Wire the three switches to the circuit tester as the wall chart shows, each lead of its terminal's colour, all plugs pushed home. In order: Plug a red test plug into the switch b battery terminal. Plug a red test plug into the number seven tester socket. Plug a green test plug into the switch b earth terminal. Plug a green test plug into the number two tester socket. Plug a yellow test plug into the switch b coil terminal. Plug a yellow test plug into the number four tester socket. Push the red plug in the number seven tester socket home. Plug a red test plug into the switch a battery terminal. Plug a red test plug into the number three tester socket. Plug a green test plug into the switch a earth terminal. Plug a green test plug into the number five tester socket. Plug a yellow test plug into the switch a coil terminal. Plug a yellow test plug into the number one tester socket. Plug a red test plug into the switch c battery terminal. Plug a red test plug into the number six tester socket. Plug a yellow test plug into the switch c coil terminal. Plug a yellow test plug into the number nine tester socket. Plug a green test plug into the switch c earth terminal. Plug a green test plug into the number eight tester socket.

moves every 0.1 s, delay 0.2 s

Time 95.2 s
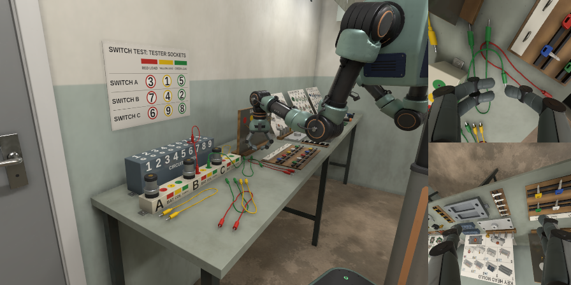C516 R661553582489589543421519441126t500425646i512574647m488574647e710550511 L550591520502600501600498492014t500516629i512485631m488485631e593548455

L501513499500498501500
L500507499
L500502499
hold
hold
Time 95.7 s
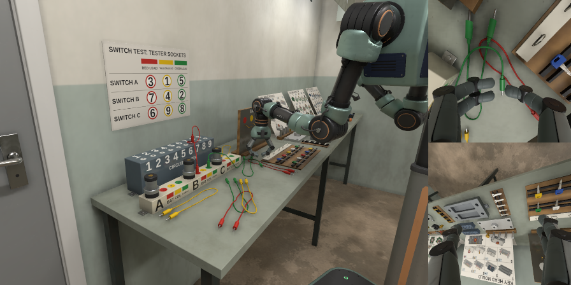C516 R661553582489589543421519441126t500425646i512574647m488574647e710550511 L551598521500600500600500501014t500516629i512485631m488485631e595548455

hold
L502503497500498500500
L503508494500497500500
L504511492500496500500
L504511493500496500500
L503513495
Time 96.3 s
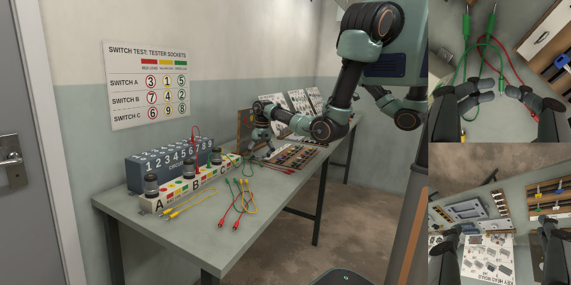C516 R661553582489589543421519441126t500425646i512574647m488574647e710550511 L552601519500600500600500505014t500516629i512485631m488485631e596549453

L501515498
L500513499
L500508500
L500504499
L500502499
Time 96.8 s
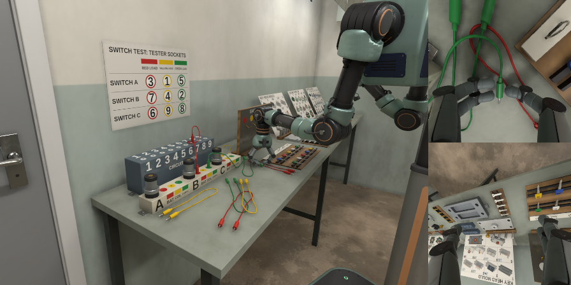C516 R661553582489589543421519441126t500425646i512574647m488574647e710550511 L553608518500600500600500507014t500516629i512485631m488485631e596549451

hold
hold
hold
hold
Lt500500501
L500500498
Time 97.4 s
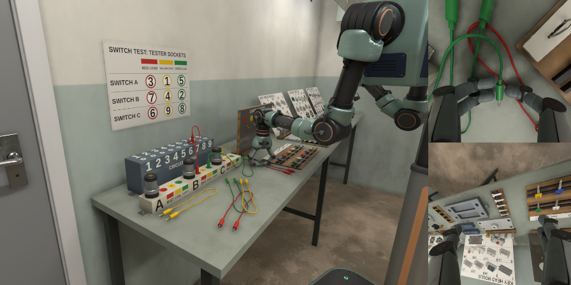C516 R661553582489589543421519441126t500425646i512574647m488574647e710550511 L553608518500600500600500507014t500516629i512485631m488485631e596549451

hold
L500500498
hold
hold
hold
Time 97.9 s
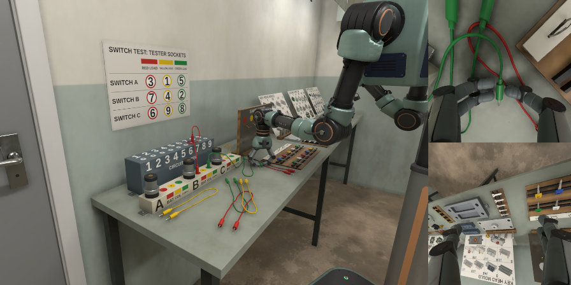C516 R661553582489589543421519441126t500425646i512574647m488574647e710550511 L553608518500600500600500507014t500516629i512485631m488485631e596549451

Lt500496501i500505500m500505500
Lt500496500
Lt500496500i500505500m500505500
Lt500501500i500501500m500505500
Lt500499499i500502499m500502499
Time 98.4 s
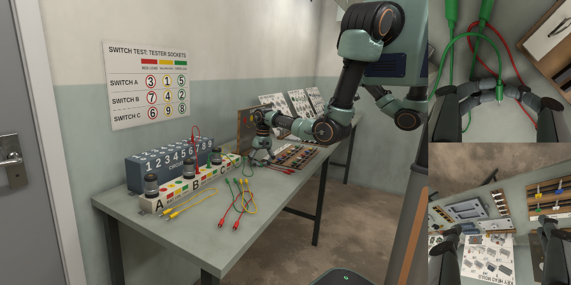C516 R662553582489589543421519441126t500425646i512574647m488574647e710550511 L553608518500600500600500507008t500513629i512488631m488489631e596549451

Lt500497498i500504498m500503498
Lt500494497i500505497m500504497
Lt500495498
Lt500495498
hold
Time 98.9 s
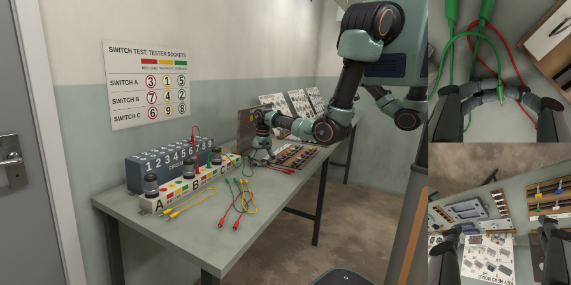C516 R661553582489589543421519441126t500425646i512574647m488574647e710550511 L553608518500600500600500507005t500513629i512490630m488491630e596549451

L500498499
L500497499
L500494499
L500491499
L501488499
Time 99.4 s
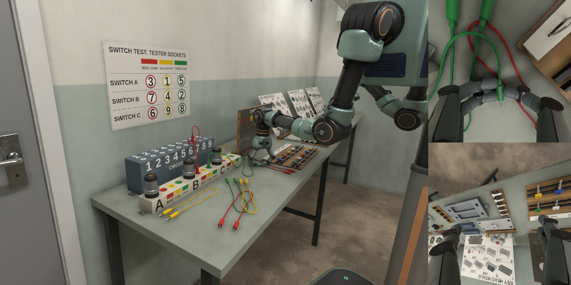C516 R661553582489589543421519441126t500425646i512574647m488574647e710550511 L553607517500600500600500507005t500513629i512490630m488491630e596549451

L501485499
L500486500
L500493500
hold
hold
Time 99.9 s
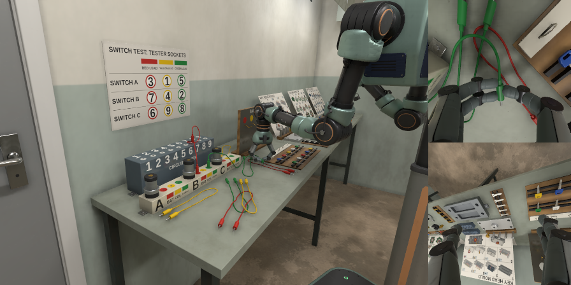C516 R661553582489589543421519441126t500425646i512574647m488574647e710550511 L553601518500600500600500507005t500513629i512490630m488491630e596549451

hold
L499487498504500500500t500494497i500505498m500505498
L497475496509500500500t500492496i500507497m500506497
L492471493516500500500
L489471490522501500500m500507496
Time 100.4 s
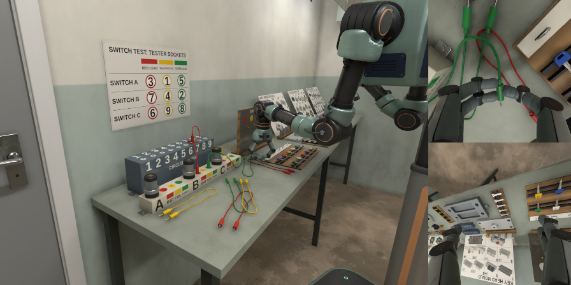C516 R661553582489589543421519441126t500425646i512574647m488574647e710550511 L552595517500600509600499507005t500512629i512490631m488491630e596550448

L486471488526502500500i500507496
L486470487529502500500
L487470487530502500500
L488471488529502501500
L489474488526501501500
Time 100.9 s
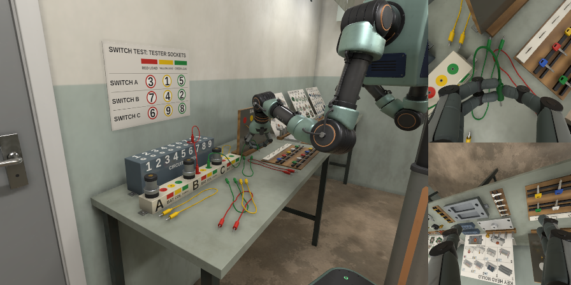C516 R661553581489589543421519441126t500425646i512574647m488574647e710550511 L544579512501584554600497502004t500512629i512490631m488491630e578545413

L489475488525500502500
L489477488524499503500
L488479487523497504500
L487480484523495505500
L485482481522493505500
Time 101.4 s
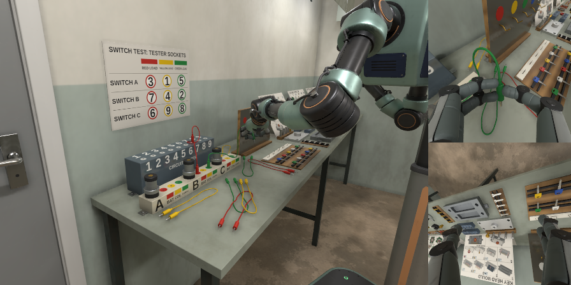C516 R661553582489589543421519441126t500425646i512574647m488574647e710550511 L538566507497553584600500504004t500512629i512490631m488491630e558517384

L482483479523492506500
L477483475523490507500
L469482468523487508500
L458483463521483509500
L450485463517480509500
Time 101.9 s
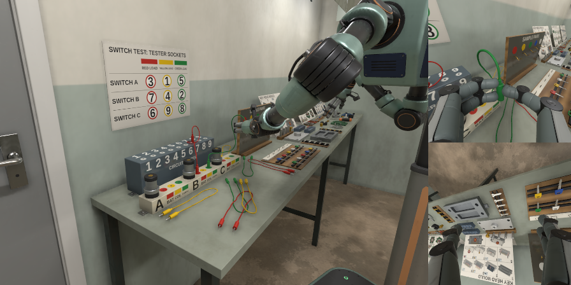C516 R661553582489589543421519441126t500425646i512574647m488574647e710550511 L526558496479518596598505520004t500512629i512490630m488491630e552500377

L447488466513479508500
L444490467510478506500
L442491468508478505500
L441492469506478504500
L442493470504479502500
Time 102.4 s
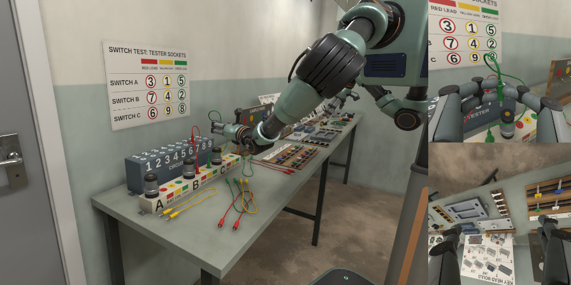C516 R661553582489589543421519441126t500425646i512574647m488574647e710550511 L496551479445493583583507555004t500512629i512490630m488491630e553501376

L441494471503480501500
L440496472502482499500
L439500473500484497500
L440505477498490495500
L444513484495497492500
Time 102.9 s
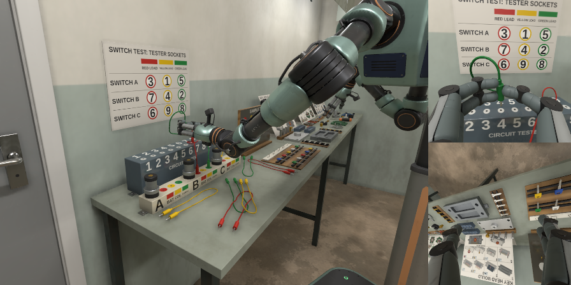C516 R661553582489589543421519441126t500425646i512574647m488574647e710550511 L460549463421490560560504580004t500512629i512490630m488491630e550504381

L454520491494500492500
L470525499496500495500
L483526505
L491523507
L495518505
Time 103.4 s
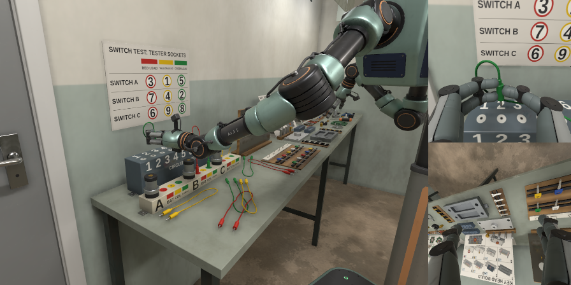C516 R661553582489589543421519441126t500425646i512574647m488574647e710550511 L443559462420500560560504580004t500512629i512490630m488491630e550518393

L497514503
L499509501
L501504500
hold
hold
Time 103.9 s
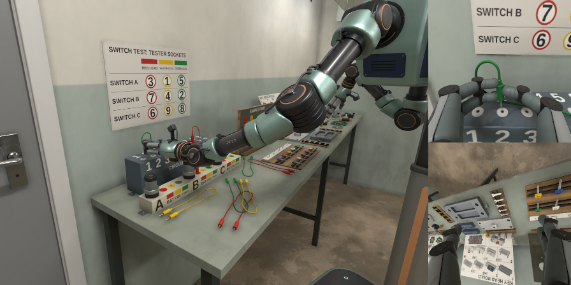C516 R661553582489589543421519441126t500425646i512574647m488574647e710550511 L441566463420501560560504580004t500512629i512490631m488491630e550524401

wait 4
L502498500
hold
L502498500
hold
hold
L502502500
L502505501
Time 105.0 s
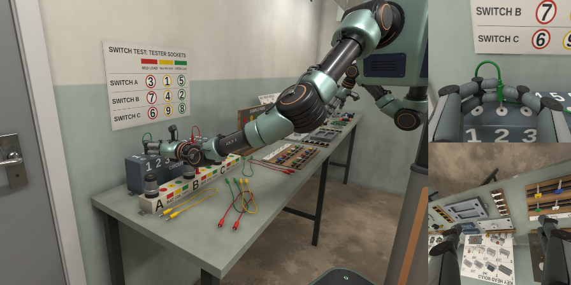C516 R661553582489589543421519441126t500425646i512574647m488574647e710550511 L441566463420501560560504580004t500512629i512490631m488491630e551524401

L502505501
L502503500
L501502499
L501501500
L501500501
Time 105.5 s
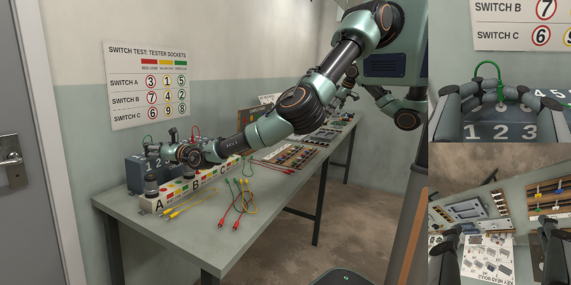C516 R661553582489589543421519441126t500425646i512574647m488574647e710550511 L441568464420501560560504580004t500512629i512490631m488491630e551526403

L500500501
hold
L500499500
hold
L502499500
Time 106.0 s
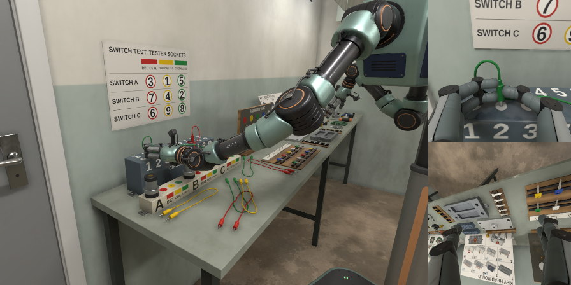C516 R661553582489589543421519441126t500425646i512574647m488574647e710550511 L441569464420501560560504580004t500512629i512490631m488491630e551527404

L502501500
L502502500
L502501500
hold
hold
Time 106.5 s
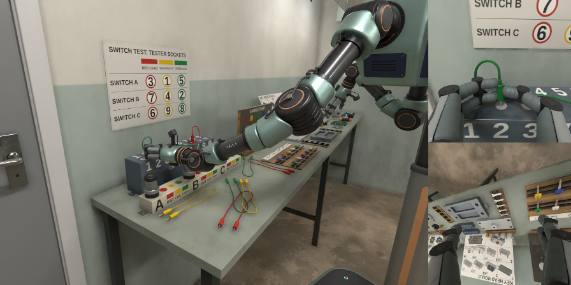C516 R661553582489589543421519441126t500425646i512574647m488574647e710550511 L441570464420501560560504580004t500512629i512490631m488491630e551527405

L502505500t500488493i500510494m500510495
L502509501t500485490i500513492m500512493
L502512500500499499500m500513493
L502512500
L501513499
